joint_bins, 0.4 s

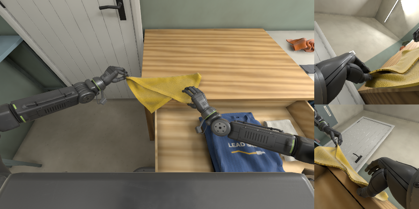R joints 31 64 -77 119 99 37 -47, 469 -139 162, 70 44 -56, 47 30 83, 49, tips 12 9 104, 18 71 105, 3 70 105, -10 71 102, -23 72 92. L joints 59 62 -87 101 56 23 13, 557 149 215, 54 -61 -58, -39 43 -81, 0, tips 12 -33 105, 17 -43 106, 4 -41 106, -11 -38 102, -23 -40 92. Torso joints 661. Base. Head 0 57. Camera 122 0 636, 54 0 -84, 0 -100 0

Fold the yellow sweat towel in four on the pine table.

127 129 127 128 125 129 130 112 128 132 128 128 123 128 128 123 128 128 123 128 128 123 128 128 128 128 128 128 128 128 0 128 128 128 128 128 128 128 128 128 128 128 128 128 128 128 128 128 128 128 128 128
